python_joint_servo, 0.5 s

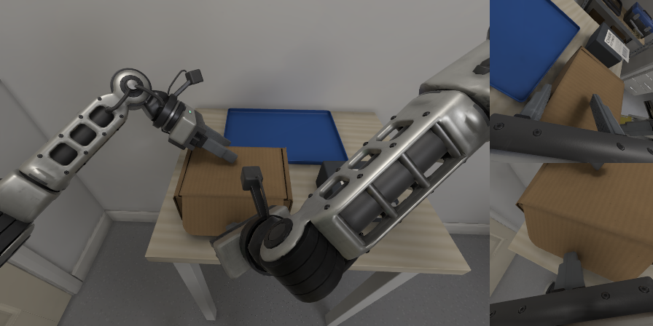R joints 101 10 -123 136 -149 68 110, 319 31 54, 52 37 -77, 58 -82 -1, 0. L joints 46 30 -38 91 -90 79 -26, 481 55 100, 0 -77 -64, -91 -27 32, 65. Torso joints 341. Base. Head 2 46. Camera 120 3 435, 69 3 -72, 4 -100 0
right.servo_j([1.760, 0.180, -2.145, 2.366, -2.592, 1.191, 1.927])
right.gripper.move(0.000)
left.servo_j([0.803, 0.530, -0.672, 1.590, -1.571, 1.379, -0.450])
left.gripper.move(0.065)
torso.move(0.341)
base.move(0.000, 0.000, 0.000)
head.move(0.039, 0.806)

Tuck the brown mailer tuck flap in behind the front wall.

right.servo_j([1.796, 0.197, -2.117, 2.360, -2.545, 1.172, 1.898])
left.servo_j([0.814, 0.506, -0.665, 1.571, -1.576, 1.395, -0.259])
left.gripper.move(0.064)
torso.move(0.340)
